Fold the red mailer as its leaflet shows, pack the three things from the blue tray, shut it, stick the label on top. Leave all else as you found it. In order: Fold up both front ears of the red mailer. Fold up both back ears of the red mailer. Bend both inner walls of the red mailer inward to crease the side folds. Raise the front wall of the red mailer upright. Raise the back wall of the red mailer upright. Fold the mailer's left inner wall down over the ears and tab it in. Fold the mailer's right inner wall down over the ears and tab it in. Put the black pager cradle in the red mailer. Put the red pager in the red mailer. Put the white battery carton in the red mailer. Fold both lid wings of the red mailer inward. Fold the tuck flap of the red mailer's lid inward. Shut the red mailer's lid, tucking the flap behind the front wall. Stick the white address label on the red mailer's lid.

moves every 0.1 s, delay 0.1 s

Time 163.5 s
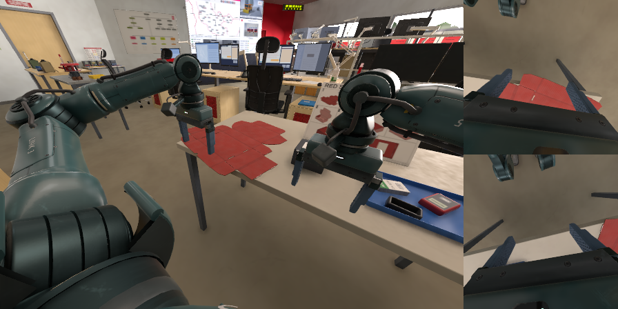C534 R550567309499600500422499563110e597524251 L473562356500600500422500563110e409529323 E539533

hold
R500498500 L500498500
R500494500e500494500 L500494500e500494500
R500488500e500487500 L500488500e500487500
R500482500e500482500 L500483500e500482500
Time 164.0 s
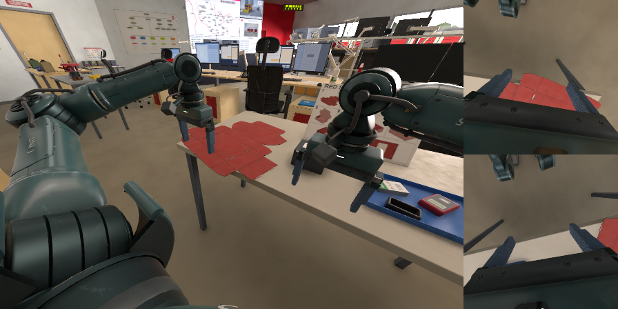C534 R550567309499600500422499563110e597524251 L473562356500600500422500563110e409529323 E539533

R500478500e500479500 L500478500e500480500
R500474500e499477500 L500473500e501477500
R500478500e499479500 L500478500e500479500
R500481500e500481500 L500482500e500481500
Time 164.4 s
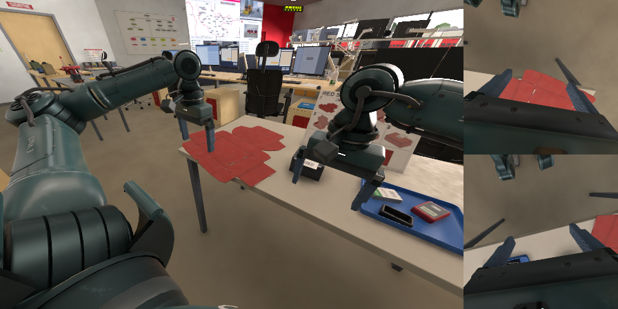C534 R550565309499600500422499563110e597524251 L473560356500600500422500563110e409529324 E539533

R500481500e500481500 L500482500e500481500
R500482500e500482500 L500481500e500482500
R500483500e500483500 L500482500e500483500
R500483500e500483500 L500483500e500483500
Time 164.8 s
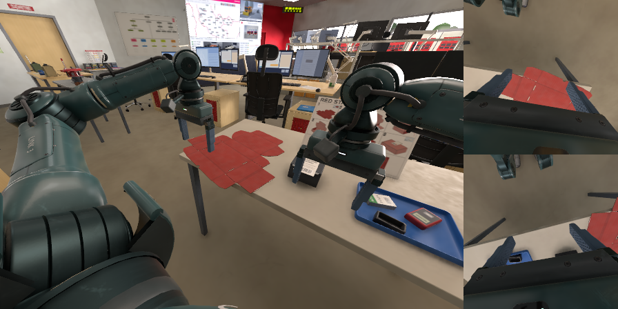C534 R550565309499600500422499563110e597524251 L473560356500600500422500563110e409529324 E539533

R500483500e500483500 L500483500e500482500
R500482500e500482500 L500482500e500482500
R500483500e500482500 L500482500e500482500
R500482500e500482500 L500483500e500482500
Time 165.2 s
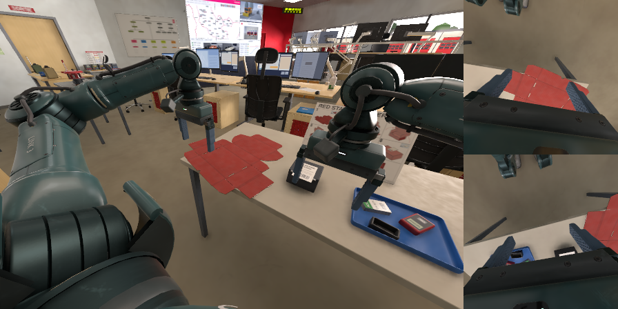C534 R550565309499600500422499563110e597523251 L473560356500600500422500563110e409528324 E539533

R500482500e500483500 L500483500e500483500
R500483500e500483500 L500483500e500483500
R499484500e500483500 L500483500e500483500
R500483500e500482500 L500483500e500483500
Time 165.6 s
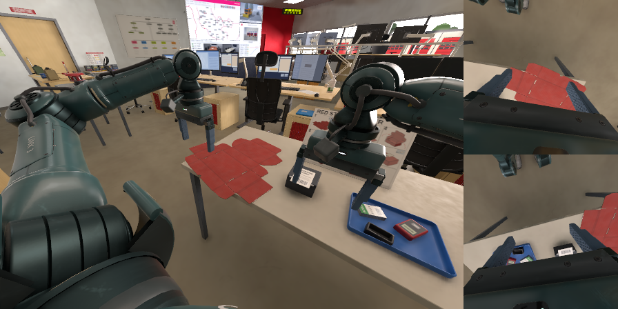C534 R550565309499600500422499563110e597524251 L473560356500600500422500563110e409529324 E539533

R500483500e501483500 L500484500e500483500
R500487500e501484500 L500487500e499484500
R500494500e501490500 L500493500e499489500
hold
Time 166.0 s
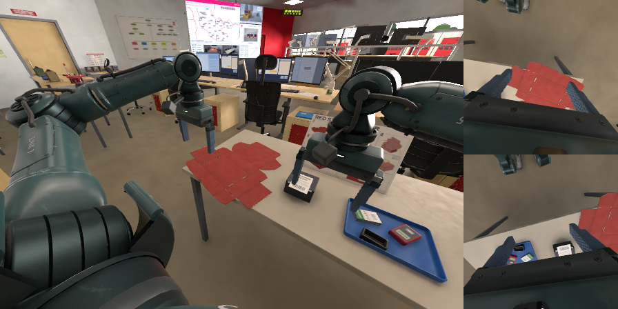C534 R550567309499600500422499563110e597524251 L473562356500600500422500563110e409529324 E539533

hold
R500499500
hold
hold
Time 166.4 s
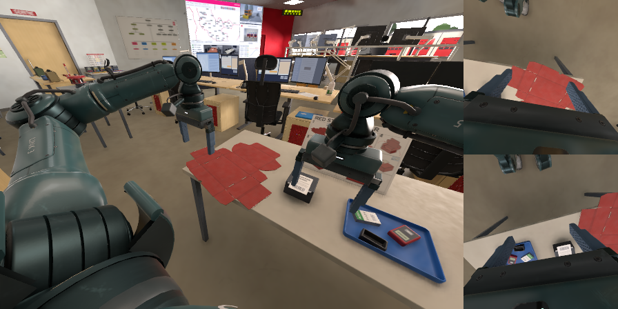C534 R550567309499600500422499563110e598524251 L473562356500600500422500563110e409529323 E539533

hold
B500502500
B500504499
B501507498
B501509498
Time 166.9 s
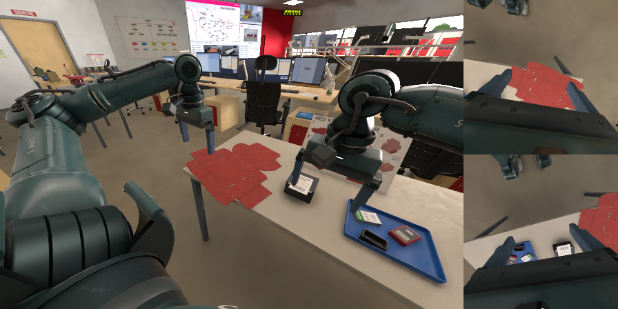C534 R550567309499600500422499563110e597524251 L473562356500600500422500563110e409529324 E539533

B501511498
B501513498
B502515497
B502517497
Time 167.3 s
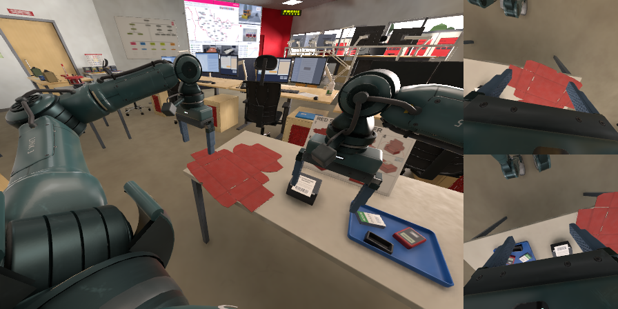C534 R550567309499600500422499563110e597524251 L473562356500600500422500563110e409529324 E539533

B502519497
B502521496
B502523495
L500500500 B503525495
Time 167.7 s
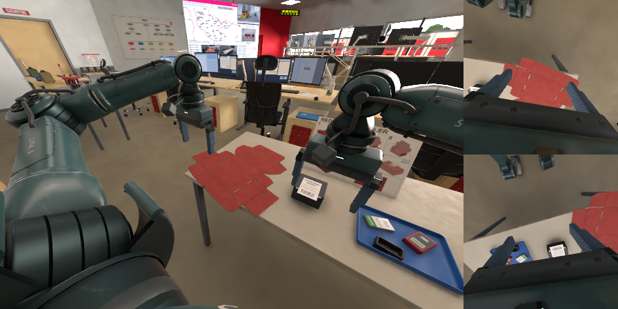C534 R550567309499600500422499563110e598524251 L473562356500600500422500563110e409529324 E539533

B503526495
B503528495
B503529495
B503531494
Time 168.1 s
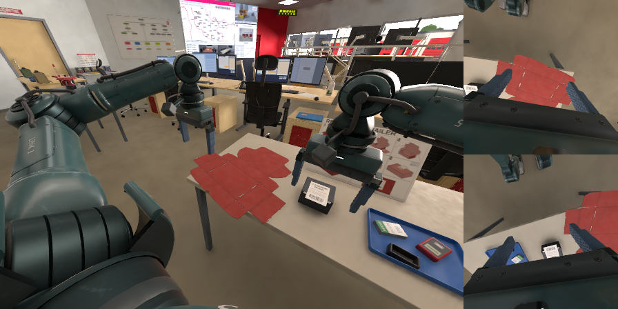C534 R550567309499600500422499563110e597524251 L473562356500600500422500563110e409529323 E539533

B503532494
B504533494
B504535494
B504536493
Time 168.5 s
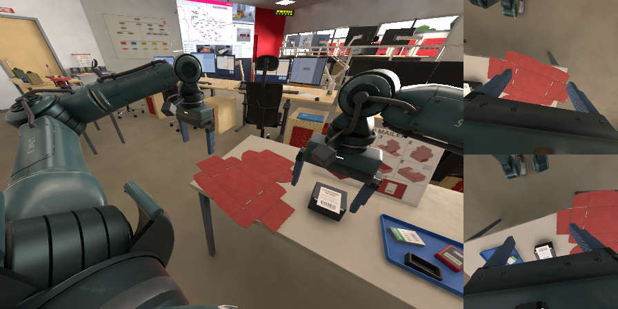C534 R550567309499600500422499563110e598524251 L473562356500600500422500563110e409529324 E539533

B504537493
B504537493
B504538493
B504538492
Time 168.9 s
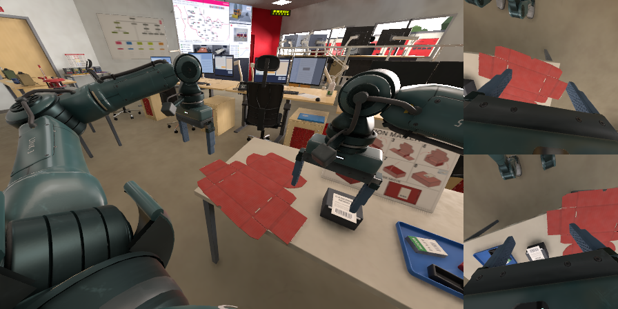C534 R550567309499600500422499563110e596524252 L473562356500600500422500563110e407529325 E539533

B504539492
B504539493
B504540493
B505539493
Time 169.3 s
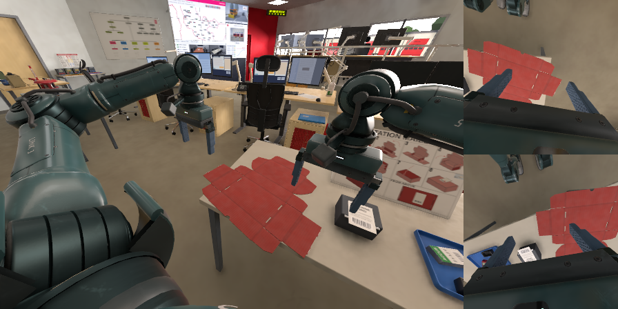C534 R550567309499600500422499563110e597524251 L473562356500600500422500563110e409529324 E539533

B505539492
B504539492
B504539493
B504539493
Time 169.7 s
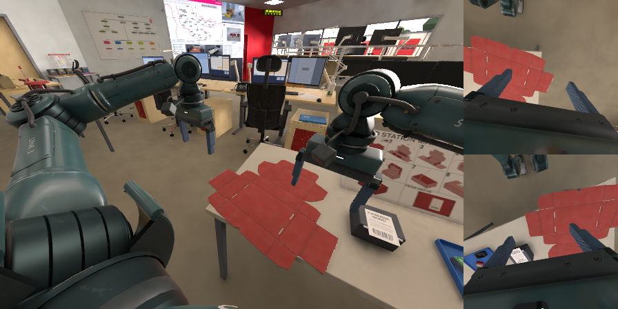C534 R550567309499600500422499563110e597524251 L473562356500600500422500563110e408529323 E539533

B504538493
B504537493
B504536493
B504535493
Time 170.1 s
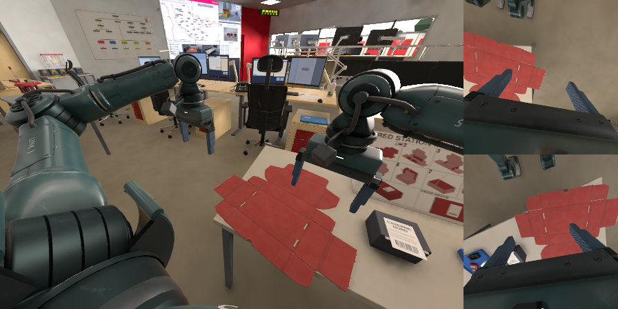C534 R550567309499600500422499563110e598524251 L473562356500600500422500563110e409529323 E539533

B504534494
B503533494
B503532494
B503531494
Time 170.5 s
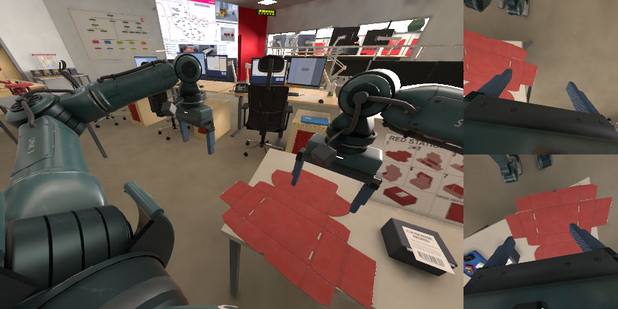C534 R550567309499600500422499563110e597524251 L473562356500600500422500563110e409529323 E539533

B503530494
B503528495
B503526495
B503524495
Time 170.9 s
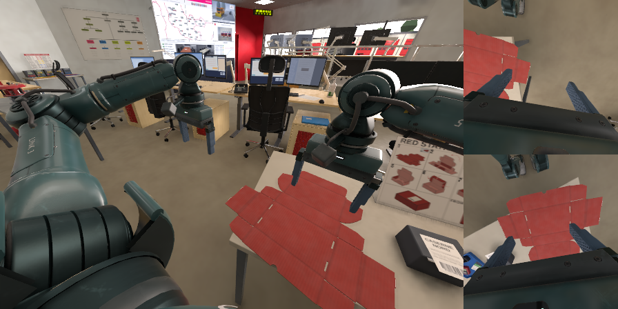C534 R550567309499600500422499563110e598524251 L473562356500600500422500563110e409529323 E539533

B503522496
B502520497
B502519497
B502517496
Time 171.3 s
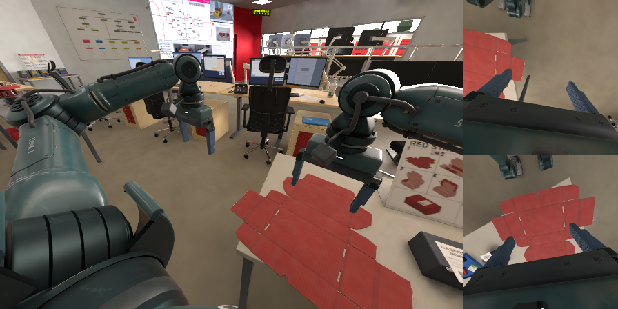C534 R550567309499600500422499563110e598524251 L473562356500600500422500563110e409529323 E539533

B501515497
B501512498
B501510498
B501508498
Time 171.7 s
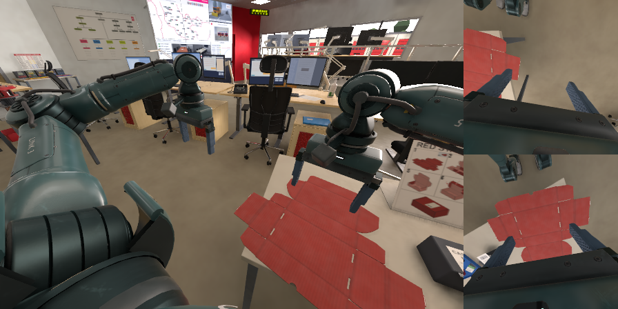C534 R550567309499600500422499563110e598524251 L473562356500600500422500563110e409529323 E539533

B501507499
B500504499
hold
hold
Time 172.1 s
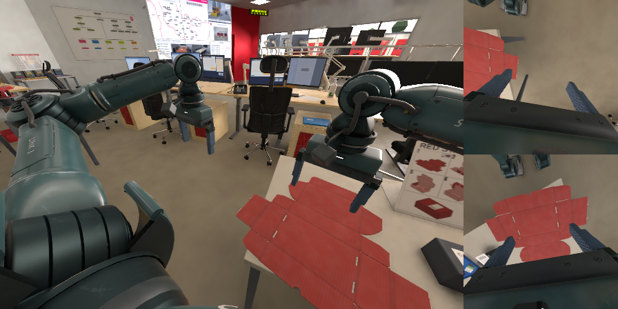C534 R550567309500600500422499563110e598524251 L473562356500600500422500563110e409529323 E539533

hold
hold
hold
E487502
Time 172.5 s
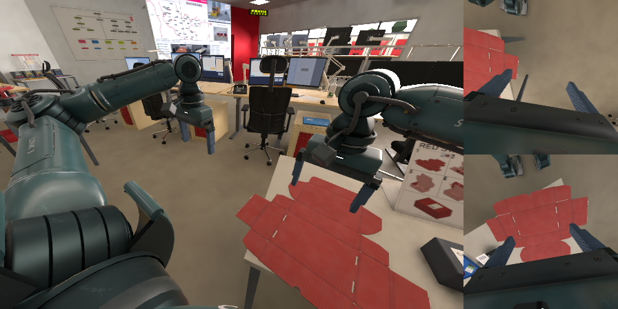C534 R550567309499600500422499563110e597524251 L473562356500600500422500563110e409529323 E539533

E461507
E428513
E397518
E375522
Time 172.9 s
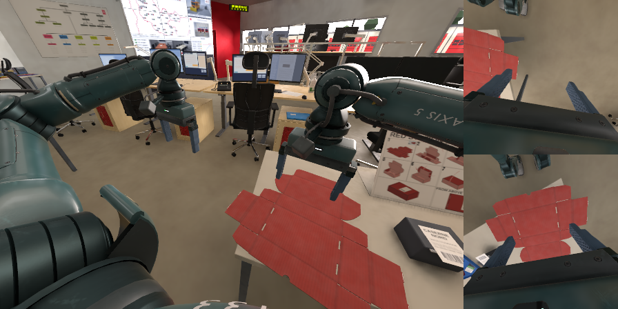C535 R538566315499600500414499551110e593523264 L455561351500600500414500551110e396528310 E531535

E366523
E372522
E392518
E425513
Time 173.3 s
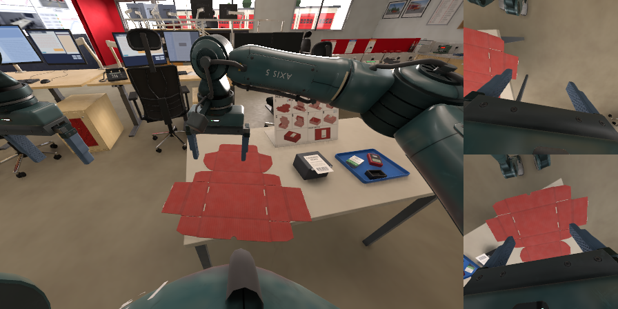C541 R485564322499600500400499498110e559521309 L396559309500600500400500498110e368526243 E499540

hold
hold
hold
hold
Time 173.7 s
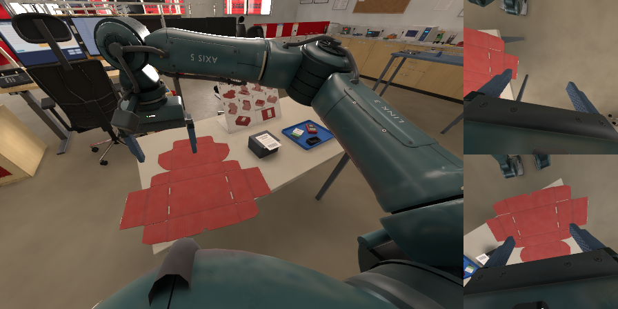C543 R462563316499600500404499473110e536520321 L379558280500600500404500472110e368525209 E484543

hold
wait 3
R499500498499501501500
R497501495497502503500
R495502492494504504500e503502501
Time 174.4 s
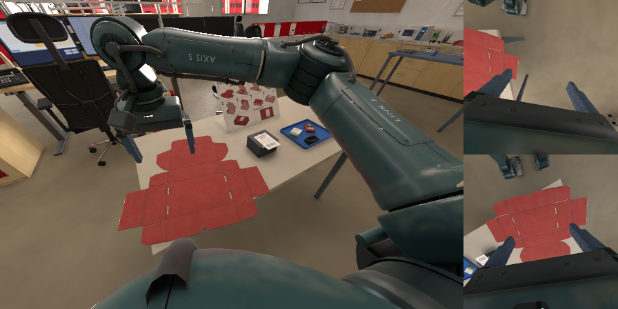C543 R461563315498600499404498473110e536520322 L379558280500600500404500472110e368525208 E484543

R493502489492506506500e506503502
R491501486489508508500e507504503
R489500482486510509500e508505503
R487498479484512509500e509507503
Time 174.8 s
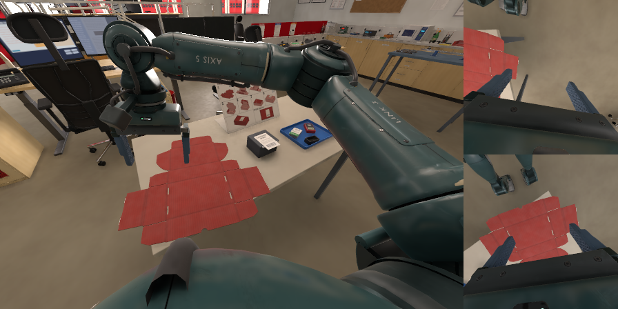C543 R457564310487598485402485484110e538522323 L379558280500600500404500472110e368525208 E484543

R485494477481515510500e512509504
R484489476477517511500e513509504
R483484476473519510500e514511504
R482479478470522509500e515512504
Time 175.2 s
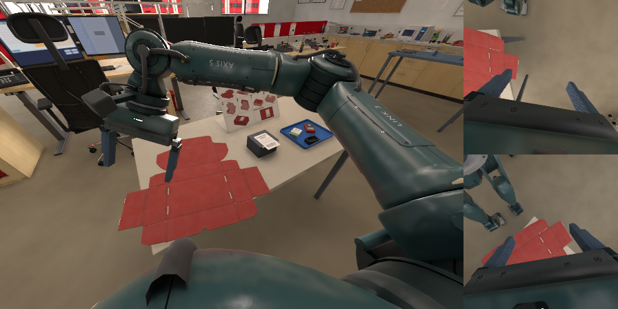C543 R451560299466586461406470515110e543525324 L379558280500600500404500472110e368525208 E484543

R482473481467524509500e517513504
R483467486463525508500e519513503
R484462493459526506500e519513502
R486459503456527504500e518515502
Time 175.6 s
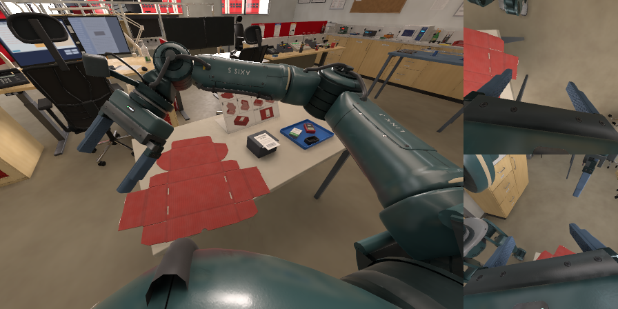C543 R443547292439552441424482562110e550530326 L379558280500600500404500472110e368525208 E484543

R488457514453527502500e520515501
R492459525450527501500e521514500 Le500502499
R495464536446527499500e522516499
R500471547444526499500e523515499
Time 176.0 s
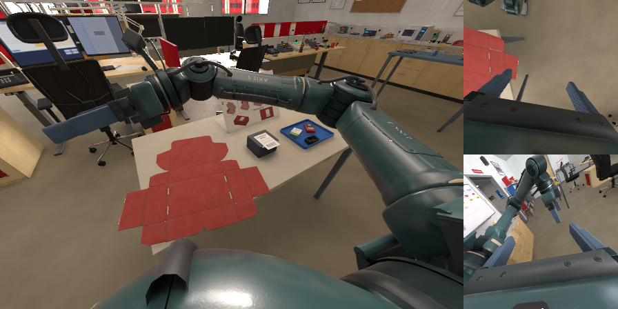C543 R438529300414508450456538581110e559536326 L379558280500600500404500472110e368525208 E484543

R505482556443526498500e522515497
R511494562441525498500e522515496
R517505564441525498500
R523522564441525497500e521514494
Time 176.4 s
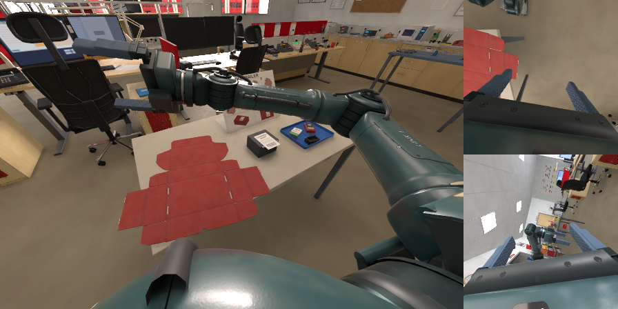C543 R442522325402484492482594529110e569542325 L379558280500600500404500472110e368525208 E484543

R528534560441525498500e521515493
R534546554442526499500e522513492
R540557544444527498500
R545564532446527497500
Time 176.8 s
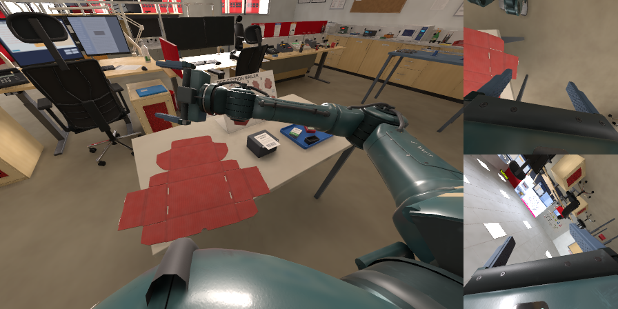C543 R455539350408503538481584449110e579547321 L379558280500600500404500472110e368525208 E484543

R548567519449527496500
R550568507452528494500
R552565496456528493500e516502491
R553562486459527492500e518502490
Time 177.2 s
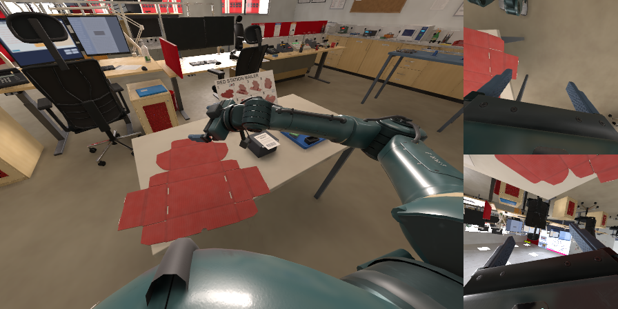C543 R477569357430547554455531416110e588552317 L379558280500600500404500472110e368525208 E484543

R553556477463526491500
R551548471466524489500
R549540467470523488500
R546533465473521487500
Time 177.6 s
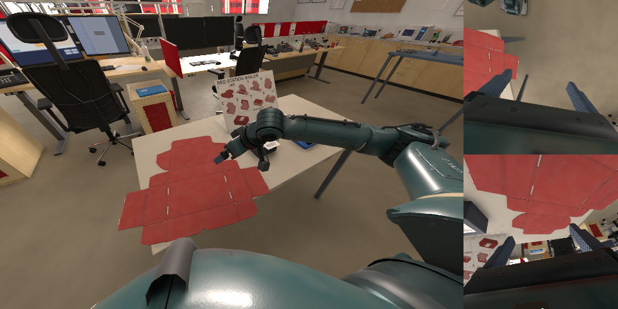C543 R500593346459582540426496433110e596554312 L379558280500600500404500472110e368525208 E484543

R543526466477518487500
R539519467480516488500
R534514470483514489500e508504493
R529510474486511490500
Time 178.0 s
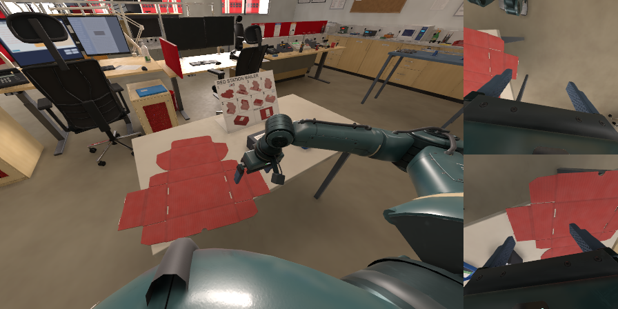C543 R519603331484597517410492458110e601554308 L379558280500600500404500472110e368525208 E484543

R524507478489509491500
R518503482492507492500
R513502487494505494500
R509501493496503496500
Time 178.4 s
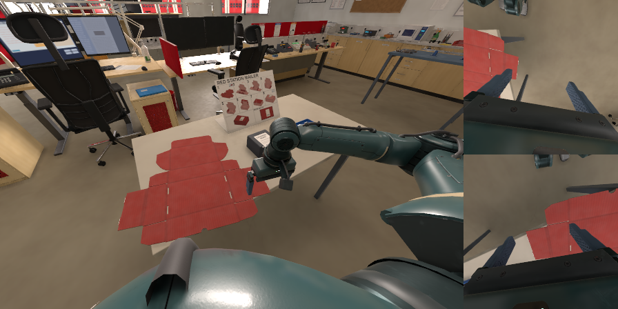C543 R529606322498600503404499471110e604555306 L379558280500600500404500472110e368525208 E484543

R504501497
hold
hold
R499501501500500500460 L502503501500500500460
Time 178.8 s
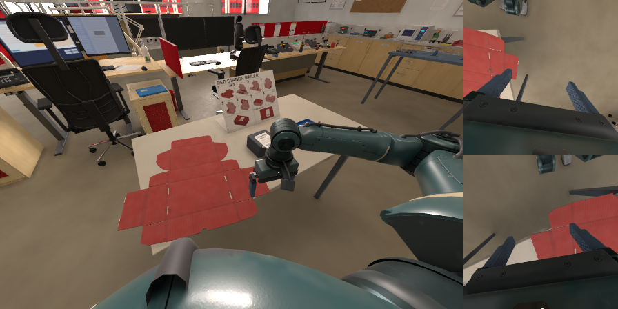C543 R530606320500600500404500473110e604554306 L379558280500600500404500472110e368525208 E484543

R498506502500500500460 L512518504500500500460
R497513503500500500460 L523534507500500500460
R497516504500500500460 L528541509500500500460e498506509
R497517504500499500460 L529541509500500499460e498506513
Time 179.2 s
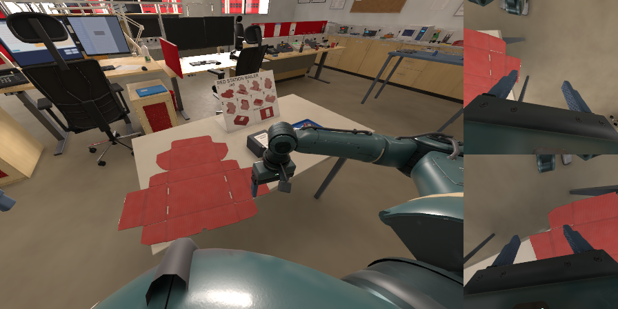C543 R529610321500600500404500473083e603556306 L385568282499600500404500472085e368525210 E484543

R496516504500499500460 L529541509500501499460e498504515
R496516504500500500460 L529541509500501500460e499502520
R497519503500500501460 L529541509500500500460
R497521503500500501460 L529541509501500499460
